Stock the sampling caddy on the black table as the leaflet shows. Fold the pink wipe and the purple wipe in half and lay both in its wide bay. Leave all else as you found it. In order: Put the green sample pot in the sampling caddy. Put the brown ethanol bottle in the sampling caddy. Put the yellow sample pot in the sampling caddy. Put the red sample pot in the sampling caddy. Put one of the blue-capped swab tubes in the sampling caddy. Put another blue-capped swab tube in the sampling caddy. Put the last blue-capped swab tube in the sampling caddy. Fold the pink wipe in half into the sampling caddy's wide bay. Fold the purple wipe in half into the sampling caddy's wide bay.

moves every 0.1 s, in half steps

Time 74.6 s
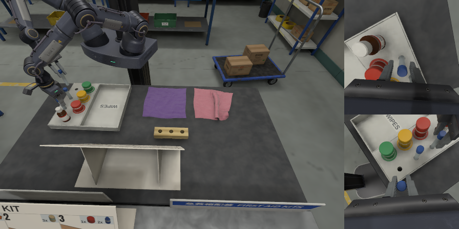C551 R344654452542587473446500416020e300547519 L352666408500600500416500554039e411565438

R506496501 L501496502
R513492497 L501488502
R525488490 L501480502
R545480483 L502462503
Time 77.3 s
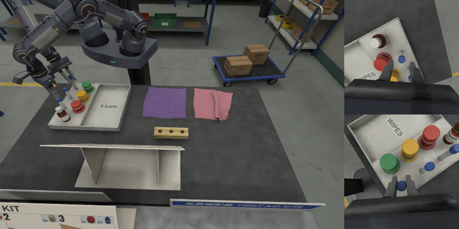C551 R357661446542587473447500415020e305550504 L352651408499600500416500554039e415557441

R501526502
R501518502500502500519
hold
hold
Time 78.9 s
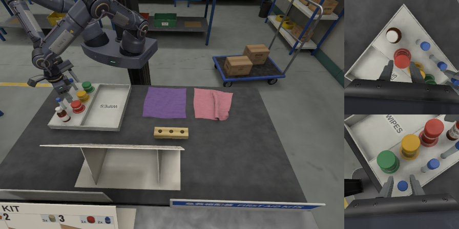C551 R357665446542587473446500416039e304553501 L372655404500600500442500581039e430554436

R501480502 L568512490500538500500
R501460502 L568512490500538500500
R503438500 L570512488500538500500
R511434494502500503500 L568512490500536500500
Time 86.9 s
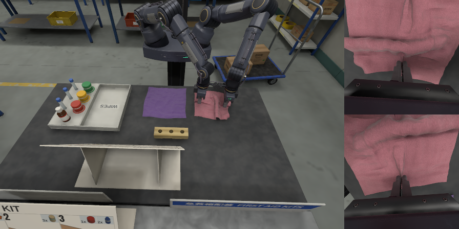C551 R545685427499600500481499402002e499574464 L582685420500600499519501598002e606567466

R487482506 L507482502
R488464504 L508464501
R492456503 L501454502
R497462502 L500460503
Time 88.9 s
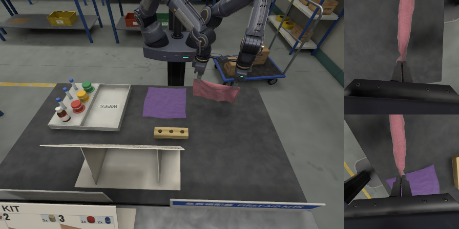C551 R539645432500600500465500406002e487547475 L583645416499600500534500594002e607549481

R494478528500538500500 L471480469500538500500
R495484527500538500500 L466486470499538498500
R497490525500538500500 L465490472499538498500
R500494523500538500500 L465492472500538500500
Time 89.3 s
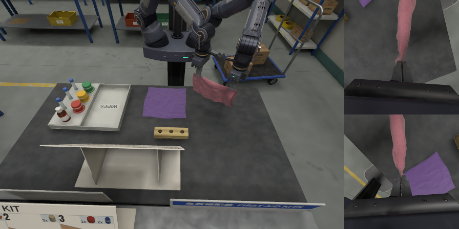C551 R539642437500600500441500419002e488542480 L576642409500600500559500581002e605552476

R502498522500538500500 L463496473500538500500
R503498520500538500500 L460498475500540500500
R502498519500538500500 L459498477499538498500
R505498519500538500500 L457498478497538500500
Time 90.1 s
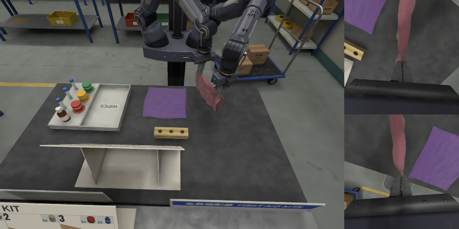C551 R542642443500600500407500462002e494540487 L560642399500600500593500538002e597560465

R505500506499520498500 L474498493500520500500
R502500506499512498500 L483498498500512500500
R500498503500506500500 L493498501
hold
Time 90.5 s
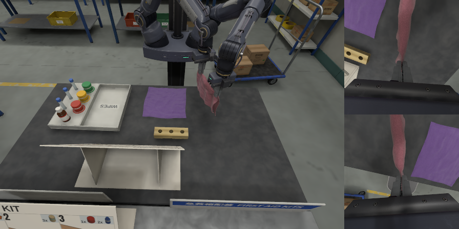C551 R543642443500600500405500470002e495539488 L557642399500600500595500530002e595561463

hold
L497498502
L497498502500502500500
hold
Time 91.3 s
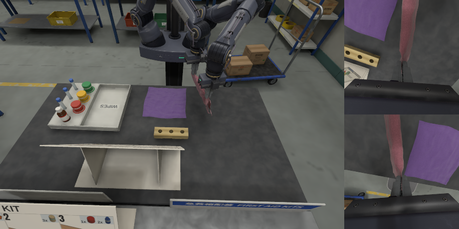C551 R533642442499600500404499474002e486539488 L545642396499600500597501526002e585561459

B508449457
B509441451
B509439449
B509437447
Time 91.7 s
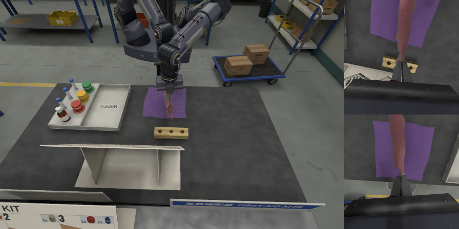C551 R488642438500600500401500489002e454539490 L493642391500600500599500510002e549561448

B509438448
B508446454
B507452459
B506463468
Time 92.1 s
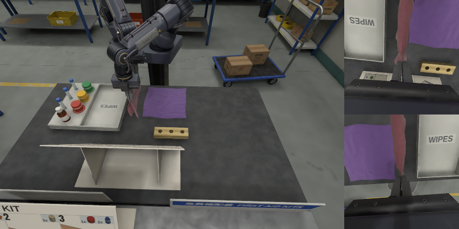C551 R450642440500600500400500503002e423539497 L449642393500600500600500497002e510561442

B504477480
B502490491
hold
hold
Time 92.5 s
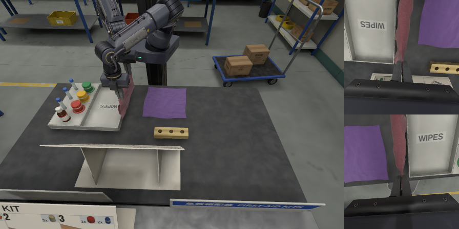C551 R444642441500600500400500505002e415539499 L442642394500600500600500495002e500561442

hold
hold
R497498502
L500498503
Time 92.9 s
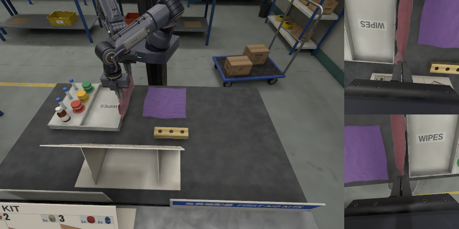C551 R444642441500600500400500505002e415539499 L442642394500600500600500495002e500561441

hold
hold
hold
hold
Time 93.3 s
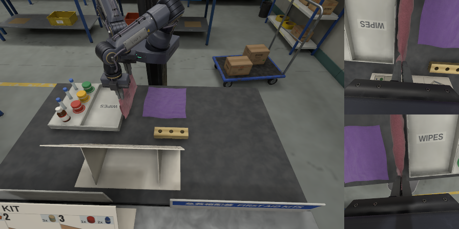C551 R444642441500600500400500505002e415539499 L442642394500600500600500495002e500561442

R488508501 L488506501
R476518501 L476518501
R456530502 L457532501
R444540501 L444540501
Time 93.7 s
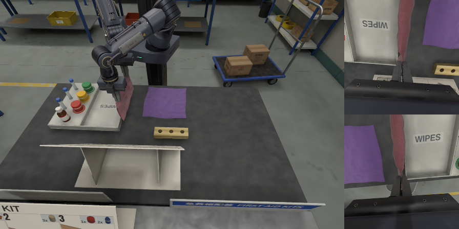C551 R438647441500600500400500505002e413540498 L436647394500600500600500495002e496564440

R437548501 L436546502
R437548504 L437548504
R439546507 L441548506
R441546506 L439546507
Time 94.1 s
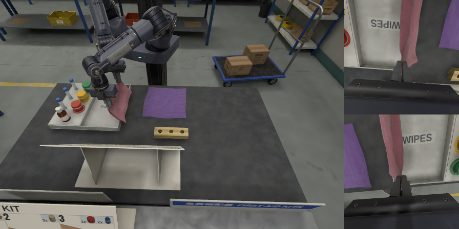C551 R425658441500600500400500505002e407543494 L422658394500600500600500495002e485572436

R440546504 L438546505
R437548504 L438546505
R438548505 L440546504
R441546506 L440546504
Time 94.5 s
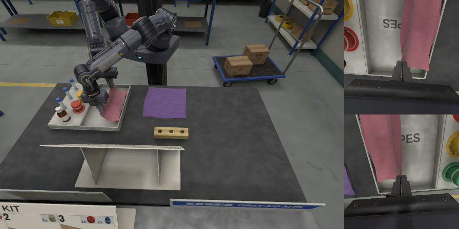C551 R412668442500600500400500505002e400547490 L409668395500600500600500495002e473581436

R438546505 L438548505
R440548504 L441546506
R440548504 L441546506
R446542502 L447542504
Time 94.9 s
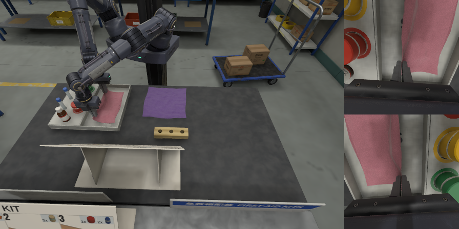C551 R399679443500600500400500505002e393553485 L396679396500600501600500495002e459593438

R457532503 L457532503
R472520504500500500522 L472520504498500501521
R488508504 L487508503
hold
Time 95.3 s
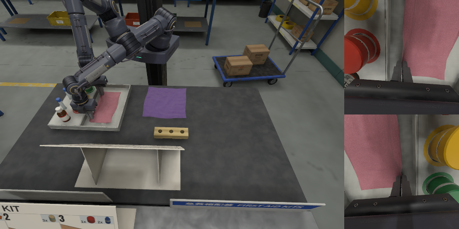C551 R394683443500600500400500505002e388557483 L391683396500600500600500495010e451600441

L501498502500500500500
hold
hold
L502496503
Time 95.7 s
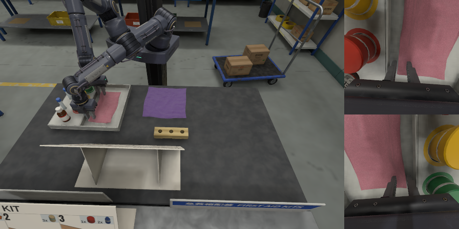C551 R394683443500600500400500505024e388557484 L391683396500600500600500495023e451600441

L502484503
R501496502 L501466502
R501484502 L501442502
R501468502 L502426503500500500517
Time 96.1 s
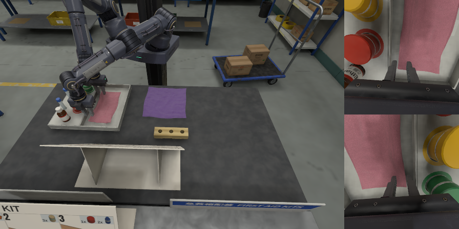C551 R394681443500600500400500505024e388556484 L391674396500600500600500495023e452596441

R501444502 L508430504500498500500
R501426502500500500516 L518446506500494500500e524468491
R506432501500496500500 L547466514500484500500
R512448499500492500500 L576478522500474500500
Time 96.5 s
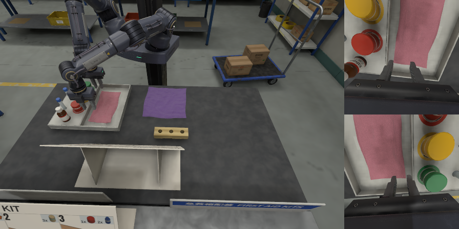C551 R394667443500600500400500503029e388548491 L398664398500600500600500503040e459586439

R529468498500484500500 L599488526500466500500
R546480494500474500500 L605496530500462500500
R558490493500466500500 L609500531502460499500
R562496492500462500500 L609502531503462500500
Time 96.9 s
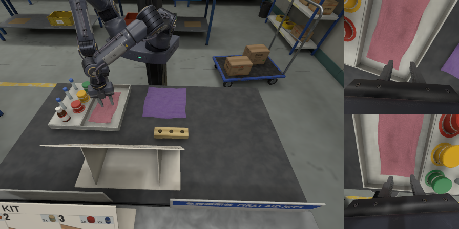C551 R404664441500600500401500483040e391546492 L420664403500600500595500530040e480572437

R565498492500462500500 L608502530501462502500
R565500492500462500500 L610504530500460500500e581460515
R563502493500462500500 L604502532502462499500
R562502492500462500500 L605502530502464499500
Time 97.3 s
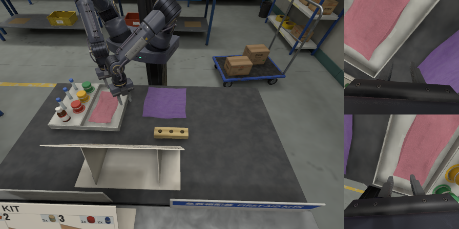C551 R418664439500600501410500456040e396548489 L443664409499600500583500556040e497562441

R565502492499462498500 L608502530502462499500
R563502493499464498500 L605502530500462500500
R562502492500462500500 L606502531500462500500
R565504492500460500500 L606502531502462499500
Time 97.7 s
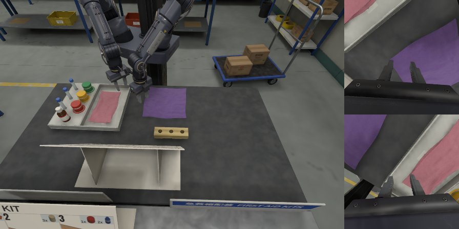C551 R432665436500600501426500433040e402552486 L466665415499600500564501577040e511554448

R563504493500462500500 L605502530502462499500
R563502493499462498500 L606502528500462500500
R562502492499462498500 L608502530500462500500
R562502492499462498500 L606502531502462499500
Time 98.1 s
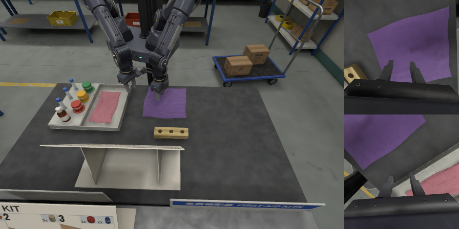C551 R446666434500600500448500415040e408557483 L489666420499600500540500592040e522548457

R563502493500462500500 L605502530500462497500
R563502493498462501500 L606502531499462498500
R565502492500462500500 L596502529500466500500
R563502493499462498500 L581500525500470500500
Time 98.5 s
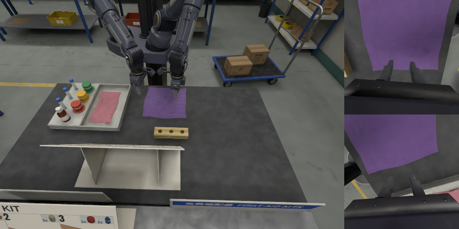C551 R460666432500600501474500403040e415563481 L511667426499600500514500599040e530544466

R553504494499466498500 L554500516500480500500
R548502496499470498500 L534500511500488500500
R532500495500480500500 L515498506
R522500498500488500500 L505498503500498497500
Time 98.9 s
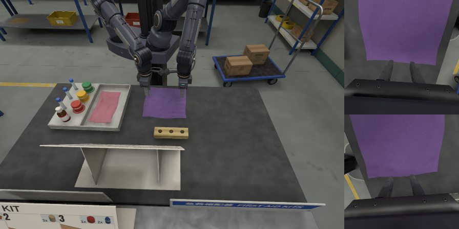C551 R469667430500600500493500400040e421568479 L517667428499600500506500600040e532543469

hold
L497498500500500500500
L498498501
R500498503
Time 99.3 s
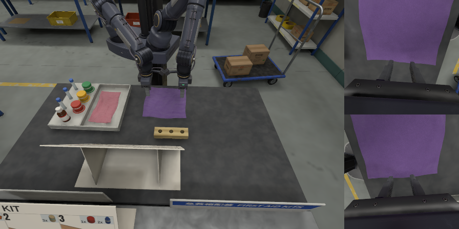C551 R469667431500600500494500400040e422569479 L517667427500600500506500600040e532543469

hold
hold
R500498503
hold
R500498503500498500500
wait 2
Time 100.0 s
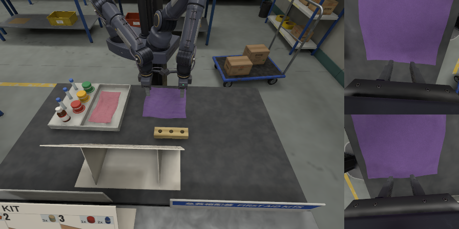C551 R470667431500600500495500400040e422569479 L517667427500600500506500600040e532543469

R498512504 L498512504
R497528505 L499528506
R494550505 L499550506e510534467
R492564506 L499564506e508544458
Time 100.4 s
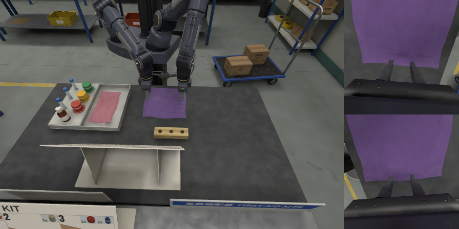C551 R469675431500600500495500400040e422572478 L517675428500600500506500600040e533547465

R494562505 L499562506
R497548502 L498546504
R498532504 L498530504
R500522503 L500522503
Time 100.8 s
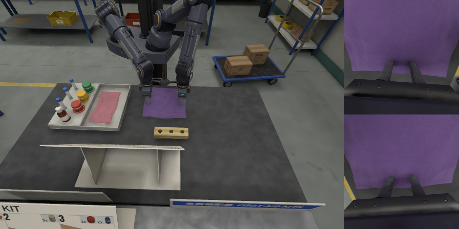C551 R468685431500600500495500400040e424579476 L517685429500600500506500600040e533554458

R500512503 L500510503
R498504501500502500493 L500502503500500500493
R500504503 L498504501
R501504502500500500490 L497504502500500500490
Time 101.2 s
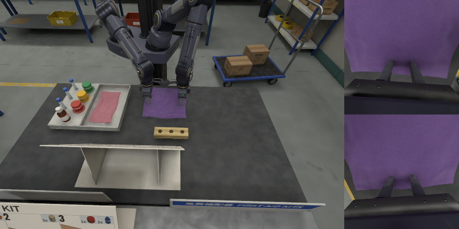C551 R468685431500600500494500400039e424580476 L517685429500600500506500600040e533555457

R502504503500500500490
R502504503500500500490 L494504502500500500490
R504504505500500500490 L494504502500500500490
R505504503500500500490 L492504503500502500490
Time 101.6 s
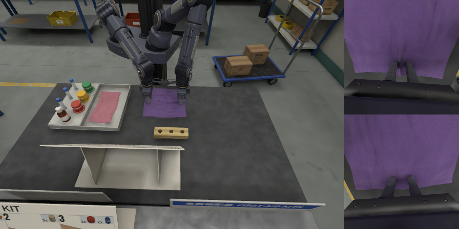C551 R469685431499600500494500400031e425580476 L517685428501600500506500600015e532555457

R507504505500500500490 L492504503501502502490
R508504504 L492504503500500503493
R505504503500498497490 L492504503
R505504503500498497490 L492504506500500500495
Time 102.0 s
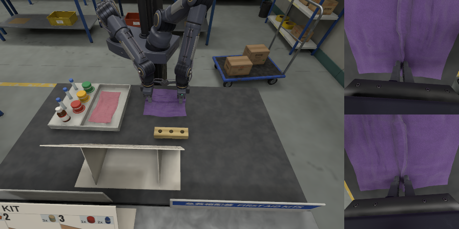C551 R470685431500600500494500400011e425580476 L516685428500600499506501600002e532555457

R504504505500500500494 L489504506
R505504503500500500494
hold
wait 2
R502502506 L494502505
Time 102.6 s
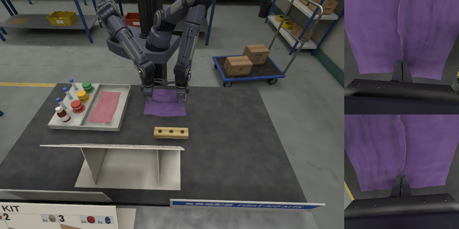C551 R470685431499600500494500400002e426581476 L516685428501600499506501600002e531555456

R495494507 L502492506
R487482506 L509480505
R487464503 L511464504
R495454504 L504456502
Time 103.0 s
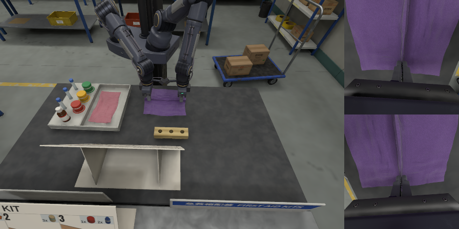C551 R468682431500600500494500400002e423577477 L517682429500600500506500600002e532552460

R497460502 L501462502500500500500
R497474502 L500474503
R497488502 L500486503
L501494502
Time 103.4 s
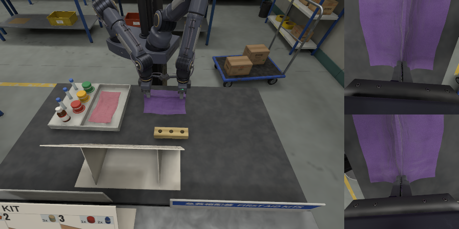C551 R468676431500600500494500400002e422573478 L517676429500600500506500600002e533549463

hold
hold
hold
R498484501 L501484502
R498466501 L501468502
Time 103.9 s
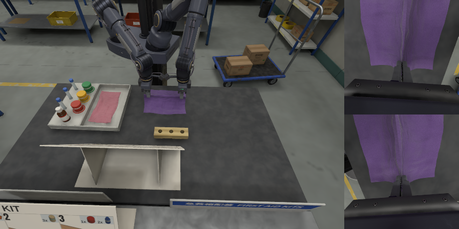C551 R468675431500600500494500400002e422573478 L517675428500600500506500600002e533548464

R500440503 L502440503
R498420504 L501418504
R497408502 L500406503
R495408504500502500500 L498406501
